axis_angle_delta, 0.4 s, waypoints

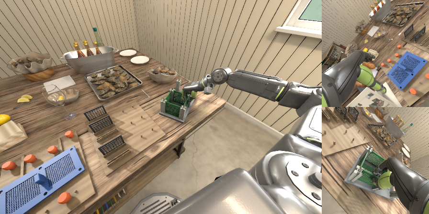R 472 -370 108, 5 5 -100, 84 54 7, 0, tips 14 39 124, 23 51 125, 6 53 125, -10 43 56, -22 41 51. L 353 412 324, 1 -1 -100, -100 0 -1, 96, tips 15 12 123, 21 -106 124, 4 -106 125, -13 -107 122, -28 -104 102. Base. Camera 94 -35 545, 64 -30 -71, -42 -91 0

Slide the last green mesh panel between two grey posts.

right position: 0.0 0.1 -1.4; rotation: 0.19 -0.97 -0.15 0.1; thumb: 0.4 1.9 -0.8; index: -0.3 -1.1 -0.5; middle: 0.0 -0.8 -0.4; ring: 0.0 0.0 0.0; little: 0.0 0.0 0.0
left position: 0.0 0.0 0.0
base: 0.0 0.0 0.0
